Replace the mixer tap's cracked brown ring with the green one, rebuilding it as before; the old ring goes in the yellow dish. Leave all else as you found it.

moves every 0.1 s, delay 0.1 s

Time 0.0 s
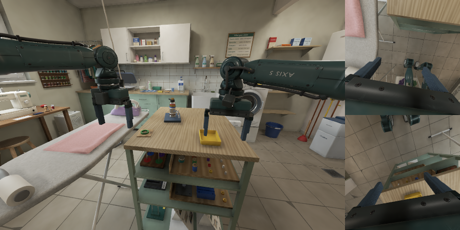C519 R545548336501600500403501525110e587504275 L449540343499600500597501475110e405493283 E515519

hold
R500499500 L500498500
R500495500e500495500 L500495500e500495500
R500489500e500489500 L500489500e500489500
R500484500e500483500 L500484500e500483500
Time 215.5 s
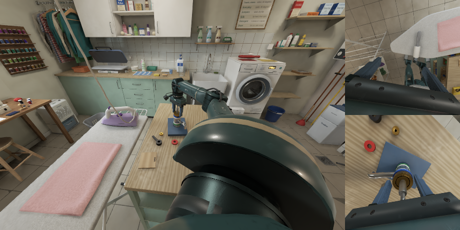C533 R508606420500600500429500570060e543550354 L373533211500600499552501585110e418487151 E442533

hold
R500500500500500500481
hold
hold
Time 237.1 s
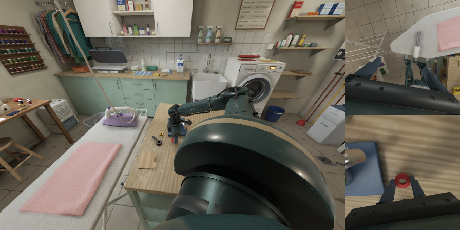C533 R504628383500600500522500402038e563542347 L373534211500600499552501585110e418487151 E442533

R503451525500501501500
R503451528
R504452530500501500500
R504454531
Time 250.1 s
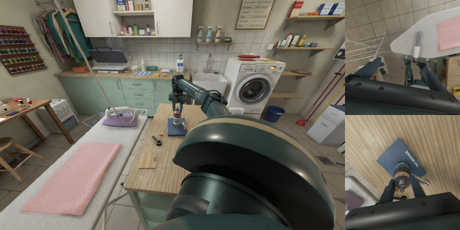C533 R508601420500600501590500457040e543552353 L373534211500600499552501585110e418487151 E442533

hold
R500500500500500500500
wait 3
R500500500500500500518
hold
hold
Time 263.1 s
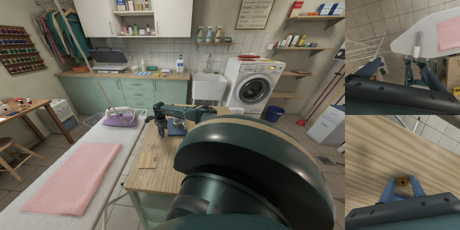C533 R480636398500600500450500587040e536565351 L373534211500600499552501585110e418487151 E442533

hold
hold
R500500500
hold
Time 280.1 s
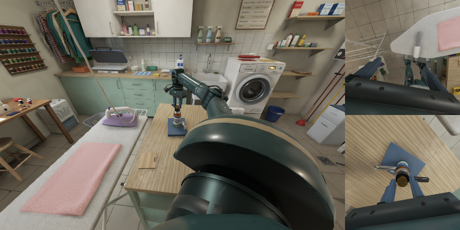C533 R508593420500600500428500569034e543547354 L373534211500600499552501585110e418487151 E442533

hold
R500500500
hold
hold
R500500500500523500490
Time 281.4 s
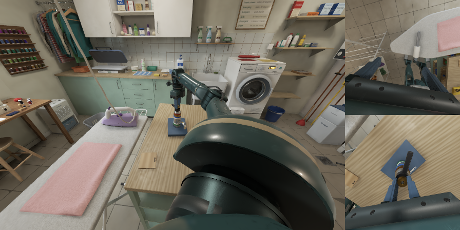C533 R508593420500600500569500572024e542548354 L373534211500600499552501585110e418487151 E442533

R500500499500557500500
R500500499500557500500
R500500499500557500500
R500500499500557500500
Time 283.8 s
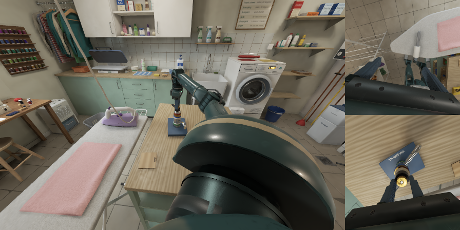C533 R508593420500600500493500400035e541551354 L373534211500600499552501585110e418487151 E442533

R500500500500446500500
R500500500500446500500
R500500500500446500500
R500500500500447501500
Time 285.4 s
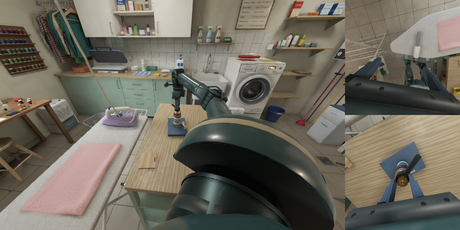C533 R508593420500600500507500600035e542548354 L373534211500600499552501585110e418487151 E442533

R500500500500446500500
R500500500500447500500
R500500500500450500500
R500500500500468500500
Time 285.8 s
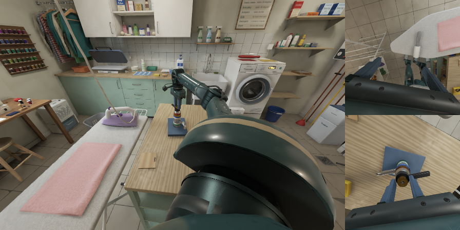C533 R508593420500600500436500576035e542547354 L373534211500600499552501585110e418487151 E442533

R500500500500488500500
hold
R500500500500500500481
hold
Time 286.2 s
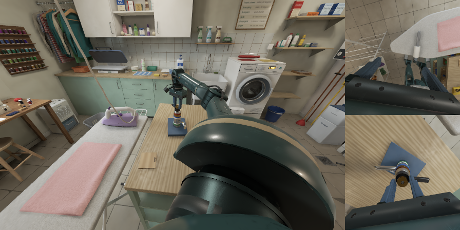C533 R508593420500600500428500569031e542547354 L373534211500600499552501585110e418487151 E442533

hold
hold
hold
hold
R500500500500521500500
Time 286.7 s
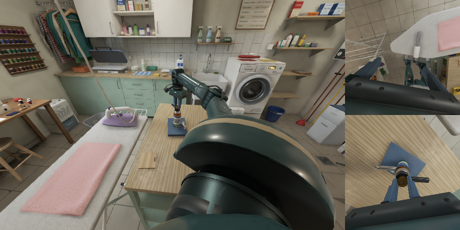C533 R508593420500600500428500569024e542547354 L373534211500600499552501585110e418487151 E442533

R500500500500542500500
R500500500500551500500
R500500500500551500500
R500500500500551500500
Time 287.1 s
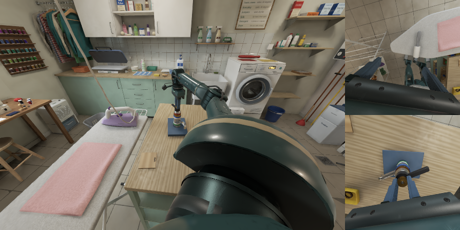C533 R508593420500600500486500599024e542548354 L373534211500600499552501585110e418487151 E442533

R500500499500551500500
R500500499500551500500
R500500499500551500500
R500500499500551500500
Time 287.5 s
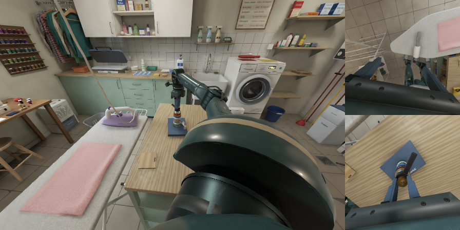C533 R508593420500600500557500582024e542548354 L373534211500600499552501585110e418487151 E442533

R500500499500551500500
R500500499500551500500e498506500
R500500499500551500500
R500500499500551500500
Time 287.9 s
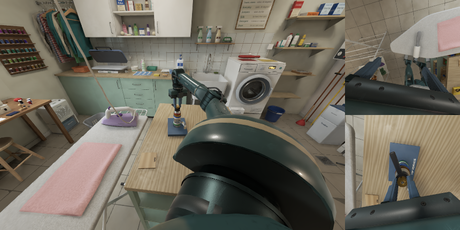C533 R508593420500600500598500521024e541550354 L373534211500600499552501585110e418487151 E442533

R500500499500551500500
R499500499500551500500
R499500499500551500500
R499500499500551500500
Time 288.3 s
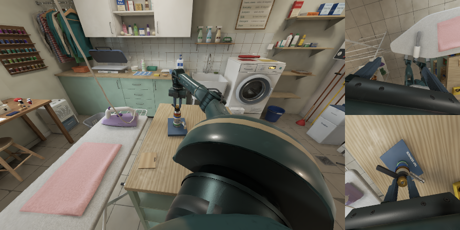C533 R508593421500600500586500449024e541550354 L373534211500600499552501585110e418487151 E442533

R499500499499549500500
R499500499499537500500
R499500499500524500500
R499500499500518500500
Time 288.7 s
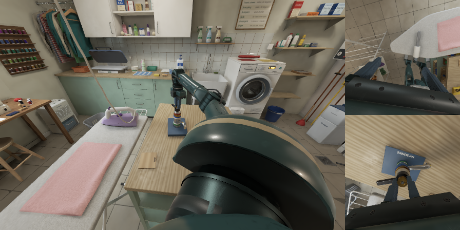C533 R508593421500600500547500412024e541551354 L373534211500600499552501585110e418487151 E442533

R499500499499517500500
R499500499500517500500
R499500499500517500500
R499500499500517500500
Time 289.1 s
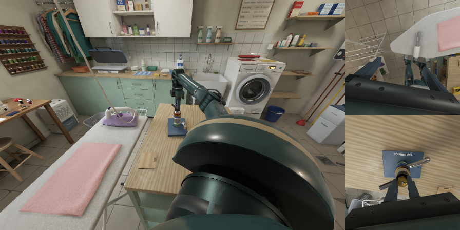C533 R508593420500600500524500403024e541551354 L373534211500600499552501585110e418487151 E442533

R499500499500517500500
R499500499499517500500
R499500499499517500500
R500500499500512500500
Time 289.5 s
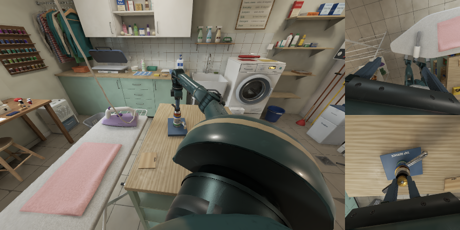C533 R508593420500600500502500400025e540551354 L373534211500600499552501585110e418487151 E442533

hold
hold
R500500500500500500500
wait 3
R500500499500500500516
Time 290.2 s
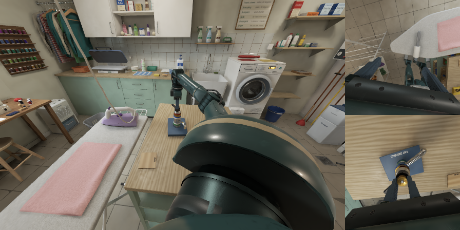C533 R507593420500600501498501400025e540551354 L373534211500600499552501585110e418487151 E442533

hold
hold
hold
R501499501
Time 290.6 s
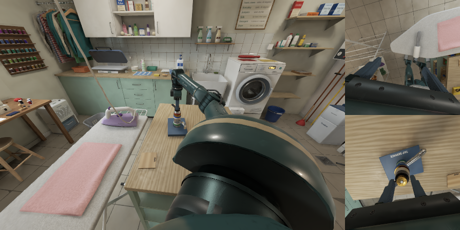C533 R507593420500600500498500400041e541551354 L373534211500600499552501585110e418487151 E442533

R501492500500501500500
R501483497499502500535
R502476489
R503473478
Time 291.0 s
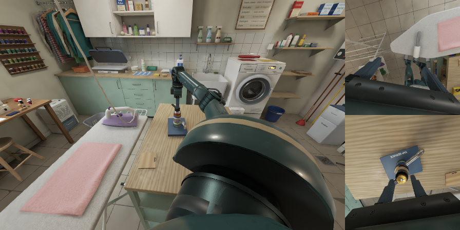C533 R508587418500600500496500400052e542550354 L373534211500600499552501585110e418487151 E442533

R505475468
R505477461
R504482462500500501500
R503486467
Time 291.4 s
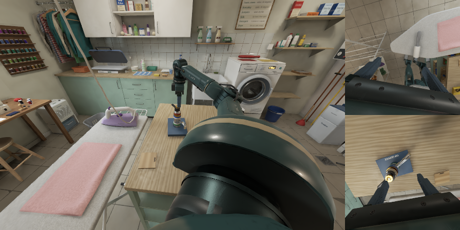C533 R510577404500600501496501400076e558543349 L373534211500600499552501585110e418487151 E442533

R502491475
R502495482
R501498490
hold
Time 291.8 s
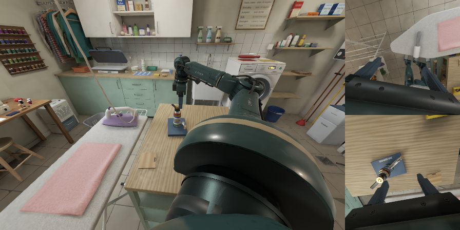C533 R511575396500600500496500400076e566534346 L373534211500600499552501585110e418487151 E442533

hold
hold
hold
hold
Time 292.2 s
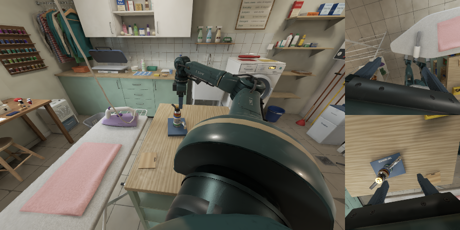C533 R511575395500600500496500400076e566534346 L373534211500600499552501585110e418487151 E442533

hold
hold
hold
hold
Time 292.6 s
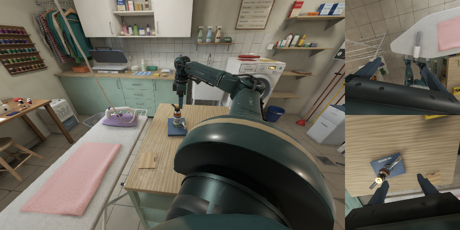C533 R511575396500600500496500400076e566534346 L373534211500600499552501585110e418487151 E442533

hold
hold
hold
hold
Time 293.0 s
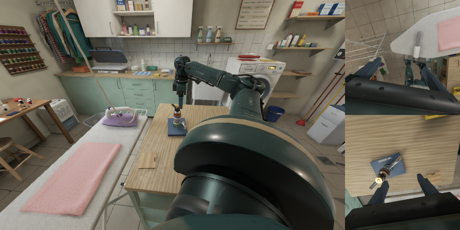C533 R511575396500600500496500400076e566534346 L373534211500600499552501585110e418487151 E442533

done
